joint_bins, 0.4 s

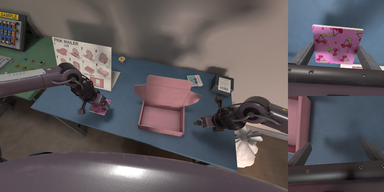R joints 63 73 -94 120 -53 -33 115, 397 -283 917, 28 -1 -96, 18 -98 7, 110. L joints 76 66 -104 107 -59 -17 119, 434 299 910, 14 -2 -99, 15 99 0, 93. Torso joints 845. Base. Head 7 57. Camera 123 10 1543, 53 7 -84, 12 -99 0

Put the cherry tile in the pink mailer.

128 129 128 129 128 128 128 254 126 75 133 132 107 110 192 204 128 128 128 128 128 128
